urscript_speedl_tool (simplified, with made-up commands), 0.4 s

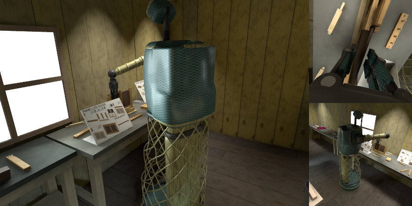R -427 495 1893, 0 100 0, 84 0 -55, 30. Base. Camera 738, -1 29 96, 100 4 0

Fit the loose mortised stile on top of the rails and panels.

speedl(in_tool([-0.004, -0.006, -0.123, 0.02, 0.01, -0.09]), a=5)
rq_move(188)
set_base([0.000, 0.000, 0.000])
